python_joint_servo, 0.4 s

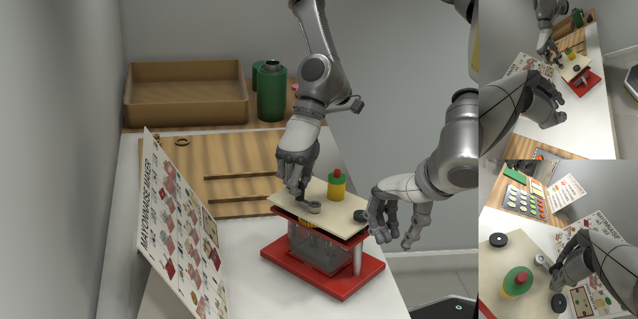R joints 96 34 -108 99 46 -35 80, 681 72 180, 4 3 -100, 80 60 5, 5, tips 17 35 121, 19 64 124, 7 49 68, -11 47 60. L joints 49 64 -28 90 104 -83 -46, 654 359 248, 0 0 -100, -22 98 0, 14, tips 16 -35 134, 25 -66 135, 6 -66 135, -11 -66 131. Torso joints 818. Base. Camera 1283 1121 925, -36 -80 -49, -91 41 0
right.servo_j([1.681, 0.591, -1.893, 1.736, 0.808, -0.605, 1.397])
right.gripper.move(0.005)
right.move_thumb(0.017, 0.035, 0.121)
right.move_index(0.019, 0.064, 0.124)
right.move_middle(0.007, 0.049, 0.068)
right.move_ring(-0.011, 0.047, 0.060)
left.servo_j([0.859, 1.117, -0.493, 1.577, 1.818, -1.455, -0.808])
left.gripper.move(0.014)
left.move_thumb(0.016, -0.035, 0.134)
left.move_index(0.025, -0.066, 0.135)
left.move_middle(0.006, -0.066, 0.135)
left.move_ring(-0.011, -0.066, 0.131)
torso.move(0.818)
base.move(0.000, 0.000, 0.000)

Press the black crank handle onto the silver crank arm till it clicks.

right.servo_j([1.679, 0.591, -1.893, 1.736, 0.806, -0.605, 1.398])
right.gripper.move(0.006)
right.move_thumb(0.017, 0.034, 0.121)
right.move_index(0.019, 0.065, 0.124)
right.move_middle(0.007, 0.048, 0.068)
right.move_ring(-0.011, 0.046, 0.061)
left.move_thumb(0.016, -0.036, 0.134)
base.move(0.000, 0.000, 0.001)
